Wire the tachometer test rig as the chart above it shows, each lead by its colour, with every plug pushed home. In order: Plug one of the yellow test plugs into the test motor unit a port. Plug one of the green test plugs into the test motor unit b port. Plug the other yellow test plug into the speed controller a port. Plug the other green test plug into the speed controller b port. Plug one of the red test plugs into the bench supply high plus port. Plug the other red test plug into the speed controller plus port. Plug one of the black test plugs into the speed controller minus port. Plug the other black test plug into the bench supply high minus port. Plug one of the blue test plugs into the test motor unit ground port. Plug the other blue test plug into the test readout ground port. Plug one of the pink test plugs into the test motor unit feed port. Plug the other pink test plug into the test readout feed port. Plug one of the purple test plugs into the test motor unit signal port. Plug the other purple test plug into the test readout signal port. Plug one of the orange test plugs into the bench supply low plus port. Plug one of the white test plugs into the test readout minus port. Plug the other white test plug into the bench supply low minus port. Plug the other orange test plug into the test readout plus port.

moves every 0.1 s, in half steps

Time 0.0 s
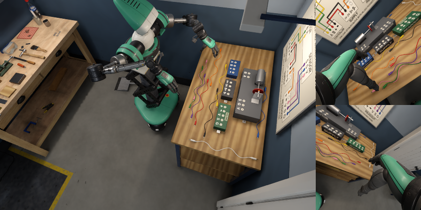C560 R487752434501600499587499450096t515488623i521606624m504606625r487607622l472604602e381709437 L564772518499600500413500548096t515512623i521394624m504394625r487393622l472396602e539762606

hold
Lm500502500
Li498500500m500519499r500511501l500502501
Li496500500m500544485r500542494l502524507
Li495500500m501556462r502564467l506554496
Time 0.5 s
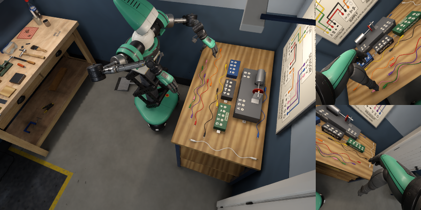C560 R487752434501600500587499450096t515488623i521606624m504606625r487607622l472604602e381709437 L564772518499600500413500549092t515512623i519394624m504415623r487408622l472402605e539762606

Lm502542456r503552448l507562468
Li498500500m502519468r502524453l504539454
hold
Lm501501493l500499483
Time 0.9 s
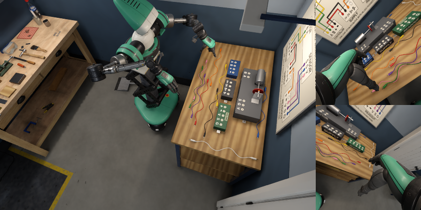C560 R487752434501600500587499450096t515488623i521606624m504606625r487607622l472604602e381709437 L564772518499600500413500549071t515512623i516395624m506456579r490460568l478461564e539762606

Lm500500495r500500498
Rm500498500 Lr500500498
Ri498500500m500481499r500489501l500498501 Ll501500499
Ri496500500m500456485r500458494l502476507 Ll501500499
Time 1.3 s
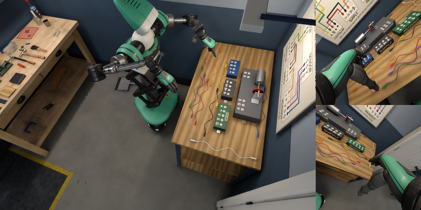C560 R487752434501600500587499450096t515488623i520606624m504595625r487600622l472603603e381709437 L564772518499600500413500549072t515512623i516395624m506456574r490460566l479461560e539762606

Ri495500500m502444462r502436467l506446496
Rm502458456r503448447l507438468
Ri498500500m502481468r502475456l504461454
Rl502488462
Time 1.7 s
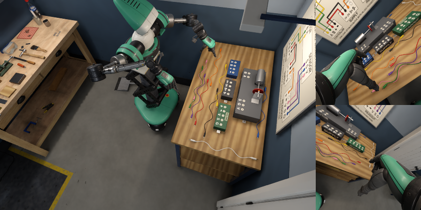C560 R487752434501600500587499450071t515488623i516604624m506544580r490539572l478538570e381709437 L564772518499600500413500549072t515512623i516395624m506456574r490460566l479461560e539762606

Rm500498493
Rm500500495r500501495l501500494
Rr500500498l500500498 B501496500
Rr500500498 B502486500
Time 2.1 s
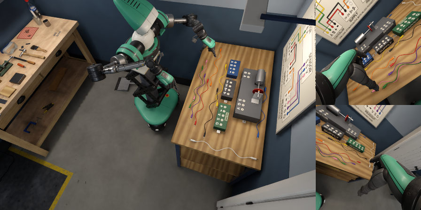C560 R487752433501600499587499450072t515488623i516605624m506544574r490540568l479539560e381709436 L564772518499600499413500549072t515512623i516395624m506456574r490460566l479461560e539762606

Rr500500498 B504473500
Rr500500498 B506460500
R493504485r500501499 B508450500
Rr500501499 B509445500
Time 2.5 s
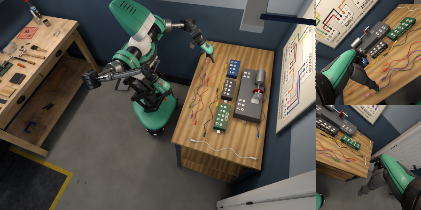C560 R481752416501600499587499450072t515488623i516605624m506544574r490540567l478539560e375709422 L557772501499600500413500549072t515512623i516395624m506456574r490460566l479461560e534762592

B509444500
B509448499
B508455500
B506465500
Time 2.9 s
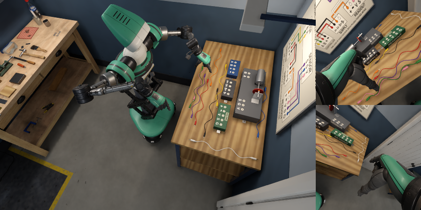C560 R473752395501600500587499450072t515488623i516605624m506544574r490540566l478539560e368709401 L550772480500600500413500549072t515512623i516395624m506456574r490460566l479461560e526762571

B503478500
B501491499
hold
hold
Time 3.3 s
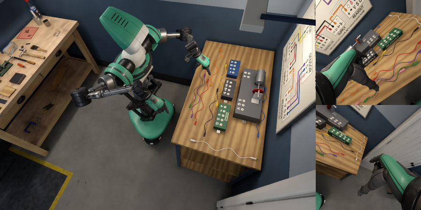C560 R472752392501600500587499450072t515488623i516605624m506544574r490540566l478539560e365709396 L549772477500600500413500549072t515512623i516395624m506456574r490460566l479461560e524762565

hold
hold
hold
hold
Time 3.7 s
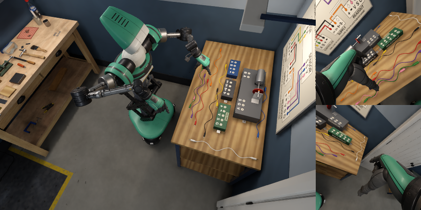C560 R472752392501600500587499450072t515488623i516605624m506544574r490540566l478539560e366709396 L549772476499600500413500549072t515512623i516395624m506456574r490460566l479461560e524762565

hold
hold
hold
hold
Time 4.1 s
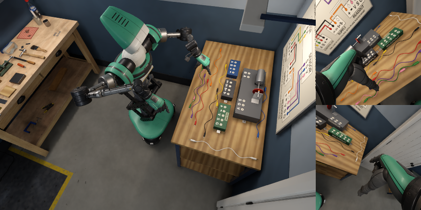C560 R472752393501600499587499450072t515488623i516605624m506544574r490540566l478539560e365709396 L549772477499600500413500549072t515512623i516395624m506456574r490460566l479461560e524762565

B500500503
B501499511
B503499522
B505499533
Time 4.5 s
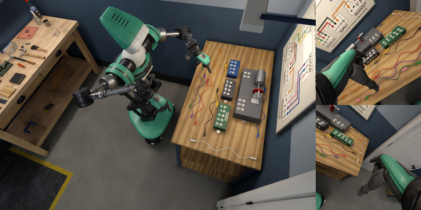C560 R477752394501600500589499454072t515488623i516605624m506544574r490540566l478539560e369709394 L550772482500600500411500545072t515512623i516395624m506456574r490460566l479461560e523762568

B506499544
B507499553
B509499561
B510499568
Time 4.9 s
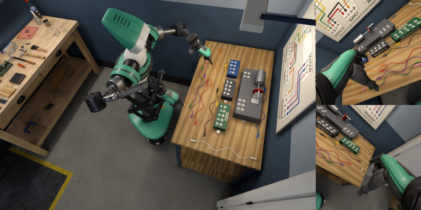C560 R493752401501600500594499466072t515488623i516605624m506544574r490540566l478539560e388709385 L554772498500600500405500532072t515512623i516395624m506456574r490460566l479461560e514762580

B510498575
B510498579
B511498581
B511499582
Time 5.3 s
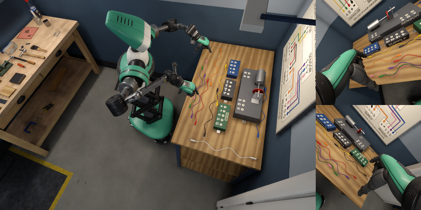C560 R521752419501600500600499492072t515488623i516605624m506544574r490540566l478539560e419709378 L555772528500600500400500507072t515512623i516395624m506456574r490460566l479461560e498762596

B511498582
B511498579
B510498575
B510499570
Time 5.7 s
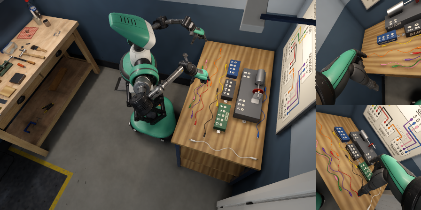C560 R539752439501600500599499512072t515488623i516605624m506544574r490540566l478539560e451709378 L550772552500600499401500487072t515512623i516395624m506456574r490460566l479461560e478762609

B509499563
B508499555
B506499546
B504499536
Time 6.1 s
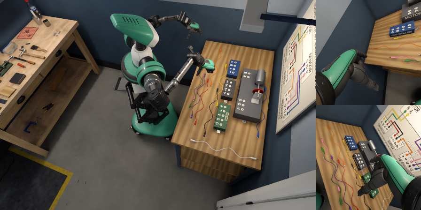C560 R551752459501600500596499529072t515488623i516605624m506544574r490540566l478539560e474709383 L542772573500600499405499469072t515512623i516395624m506456574r490460566l479461560e462762615

B503499524
B502499513
hold
hold
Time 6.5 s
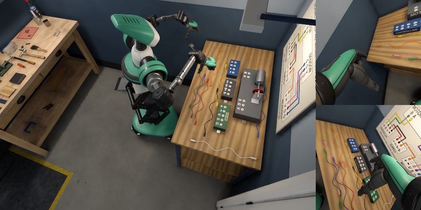C560 R553752463501600500595499533072t515488623i516605624m506544574r490540566l478539560e481709385 L540772576500600499406500466072t515512623i516395624m506456574r490460566l479461560e457762616

hold
hold
hold
R501500498
R504498491502502501500
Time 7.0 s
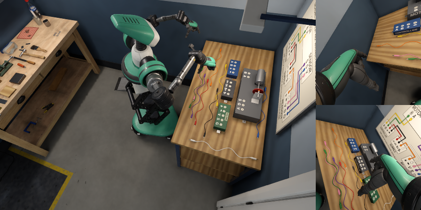C560 R553752463501600500595499533072t515488623i516605624m506544574r490540566l478539560e481709384 L540772576500600499406500466072t515512623i516395624m506456574r490460566l479461560e457762615

R509496481504504501500
R513494472506506499500e485514489
R516496465507508500500e481514489
R519496457509510501500e481520486
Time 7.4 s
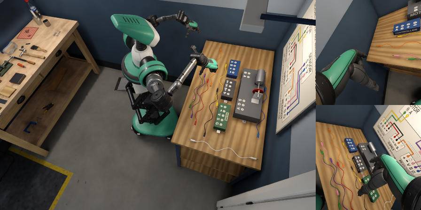C560 R556751457501600504596498529072t515488623i516605624m506544574r490540566l478539560e478712382 L540772576500600499406500466072t515512623i516395624m506456574r490460566l479461560e457762615

R520498453510510503500e483530483
R519502450510510503500e484536481
R521508448512508504500e486540482
R521512451515508503500e489544485
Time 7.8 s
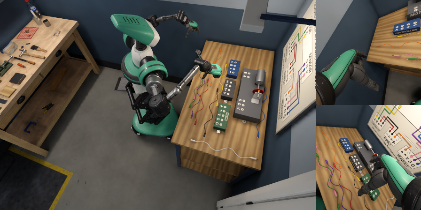C560 R560752447499599513598498522072t515488623i516605624m506544574r490540566l478539560e475719379 L540772576500600499406500466072t515512623i516395624m506456574r490460566l479461560e457762615

R520516455515506503500e492544487
R520518463514504505500e499548487
R518522469512502504500e504546491
R518526476511500505500e508544493
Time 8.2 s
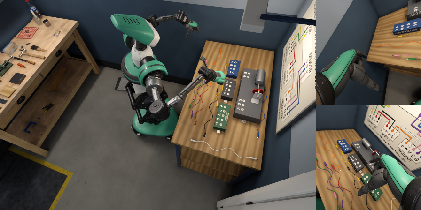C560 R564756440496597524598499519072t515488623i516605624m506544574r490540566l478539560e474729376 L540772576500600499406500466072t515512623i516395624m506456574r490460566l479461560e457762615

R517528483511498505500e511540495
R515528489509496504500e516536499
R515522493508496503500e513528499
R512522497505496504500e514526501
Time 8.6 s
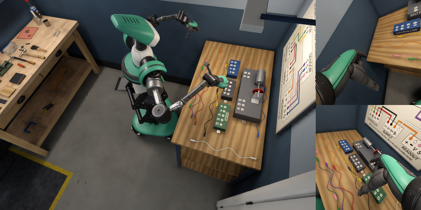C560 R567761437492595530598501521072t515488623i516605624m506544574r490540566l478539560e476737375 L540772576500600499406500466072t515512623i516395624m506456574r490460566l479461560e457762615

R510518500505496504500e516522502
R509514501503496502500e512516501
R506510502e507510500
R503508502502498501500
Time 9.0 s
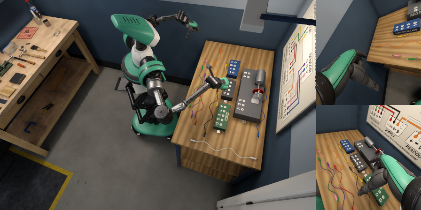C560 R569765438489594532597503524072t515488623i516605624m506544574r490540566l478539560e479740376 L540772576500600499406500466072t515512623i516395624m506456574r490460566l479461560e457762615

R502502501
R500500500500500500500
hold
R500500500
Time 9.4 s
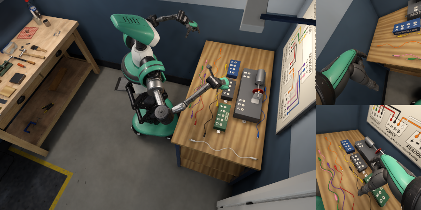C560 R570765438489594533597503525072t515488623i516605624m506544574r490540566l478539560e479740376 L540772576500600499406500466072t515512623i516395624m506456574r490460566l479461560e457762615

hold
R500504500 L500504500e504508498
R500516500e497504500 L500516500e506530495
R502532501e496510502 L500532500e512554494
R502544501e496520502 L503546500e515568493
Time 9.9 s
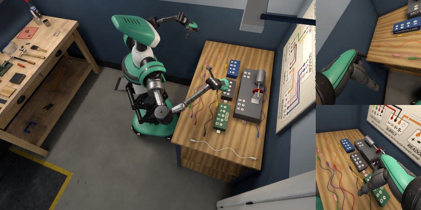C560 R570769438489594532597503524072t515488623i516605624m506544574r490540566l478539560e479741376 L540775576500600499406500466072t515512623i516395624m506456574r490460566l479461560e458767615

R502556501499500502500e496526502 L502558501499500502500e514574495
R502554501e495526504 L502556501e511572495
R500550500e495526504 L500550500e512566497
R500542500e495528504 L500542500e514560498
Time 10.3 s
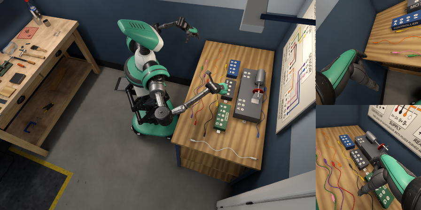C560 R570781438488594532597504524072t515488623i516605624m506544574r490540566l478539560e478747376 L540787576499600499406499466072t515512623i516395624m506456574r490460566l479461560e460782614

R500542500e496528505 L500540500e514558498
R500538500e496528505 L500538500e516556499
R500540500e495528506 L500540500e516558499
R499540502e494528508 L500538500e517560497
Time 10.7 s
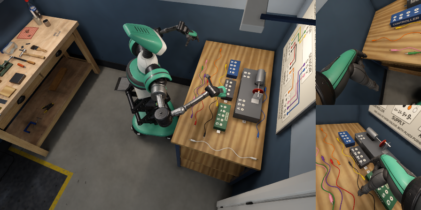C560 R570790438489594532597503524072t515488623i516605624m506544574r490540566l478539560e477753378 L540796576499600499406499466072t515512623i516395624m506456574r490460566l479461560e463795614

R497534500e492526507 L498534499e520560497
R497522500e491526509 L498522499501500498500e525554496
R497508498501500498500e492514507 L497506500e521534495
R498498499e496502502 Le509512494
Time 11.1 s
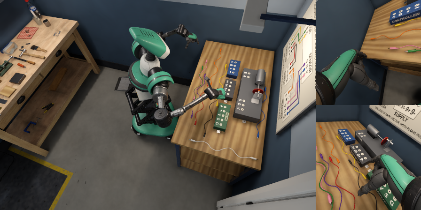C560 R570795438489594532597503524072t515488623i516605624m506544574r490540566l478539560e475758379 L540802576500600499406499466072t515512623i516395624m506456574r490460566l479461560e468806613

R498494499
L497502498
hold
L500502503t500498501i500502501
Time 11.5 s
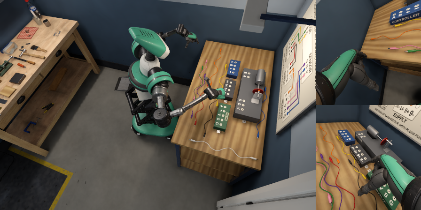C560 R569794438490594533597502524072t515488623i516605624m506544574r490540566l478539560e475757379 L540801576500600499406500466072t515512623i516395624m506456574r490460566l479461560e468805613

R503504502500492500500t500505502i500495502m500500499l501500499 L491496516497500500500t500496501i500504501e480490517
R503506502500482500500t500502500i500499500m501500500l501500500 L476488532494498498500t500483504i500517504m500500498r500500498l500500498e455476534
R504508505500474500500t500506502i500494502 L461478553490496497500t500496501i500502501m500501500r501500500l500501500e422458552
R505510506502468501500t500502501i500498501m500500501 L451474571485496497500t500494500i500504500m500500501r500500501l500501500e392442560
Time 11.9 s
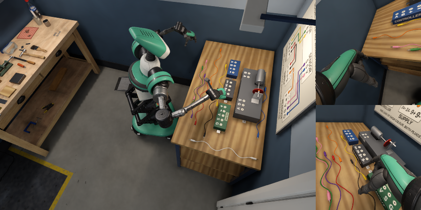C560 R570795438486594531594503535067t515491624i516602625m507544574r490540566l479539560e478759379 L536798582501600496406499465055t515501626i516405627m506457573r490460565l479461559e459801619

R507512508502462501500 L445470579485496497500t500495498i500505498m500500501r500500501l500500501e379442550
R510512507500460500500t500502500i500498500 L444470580485496497500t500493497
R510510507500464500500t500504501i500497501m500500499 L447470576485496497500t500492494
R508512506500468500500t500520503i500483503m500500497r500500498l500500498 L451472571485498497500t500493490i500505490e396462506
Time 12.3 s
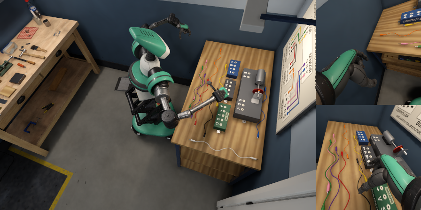C560 R572798440477594527581503559061t515494625i516596627m506544575r490540566l479539560e487765379 L524792598504599485407498463046t515495623i516411625m506457574r490460566l478461560e434789627

R506510505500468500500t499502500i499502499m500500499r500499500l499500500 L453470567488498496500t500492487i500510483e438506494
R508512506500464500500i499504498m500500501r500500501l500500501 L451470573486496495500t501489487i501511484e476552485
R510512507502462501500t500492497r500500501l500500501 L445470582485494497500t501487491i501510490e494568481
R510514507502462501500t500499499i500506498 L444472583485496497500t501488496i501510498e497552483
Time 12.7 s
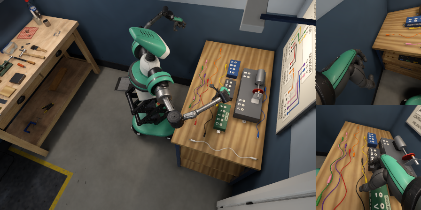C560 R573800441471593520563503578055t515498625i515593627m506544574r490540566l478539560e497770381 L514785612509596475408498461027t516482608i516424608m506457574r490460566l478461560e425796624

R508510506500462500500t500502499i500500498 L450472572488496496500t501488499i501511500e498532489
R507512508500460500500t500504500i500499498 L459480557490496497500t500496499i500503499m500500499l501500499e496514495
R508512506500460500500t500512501i500495501m500500499r500500499l501500499 L472486539493498500500t501491496i502510495m500500497r500500497l501500498e491500499
R510514507500462500500t500502500i500504499m500499500r501500500l501500500 L486494519t500505500i501503500m500500501r500500501l501500500
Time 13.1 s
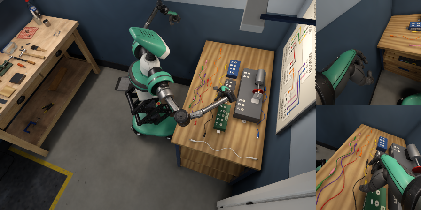C560 R574802442467593513542502591052t515501624i515591626m506544574r490540566l478539560e507775386 L505781623512594468409498459013t517473606i517432607m506457574r490460566l479461559e424800622

R510512507500462500500t500502498i500499499m500499500r500500501 Lt500501501m500500501r500500501l500500501
R508512506500462500500t500501494i500497497m500500501r500500501 Lt500501502
R508514506500462500500t500504492i500497498m500501500 Li499500501
R507514508500462500500i500495490 Lt501495498i501506498m500500499r500500499l500500499
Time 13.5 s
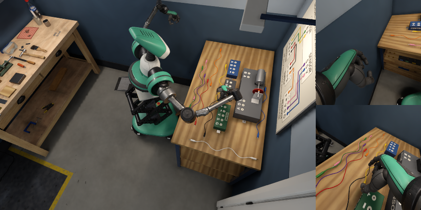C560 R576806443464593502512502599044t515507620i515589625m506543575r490540567l479539560e517780393 L504780625512594468409497459010t517472607i518435608m506457574r490460566l479461560e424800622

R509512509500460500500t500504492i500496492 Lt501487494i502514493m500500497r500500497l500500497
R509512509499460502500i500496492 Lt500499500i500499500m500500501r500500499l501500500
R509512509499462502500t500504493i500496492 Lr500500501l500500501
R507514508500462500500t500504497i500496497e535500538 Lm500500502
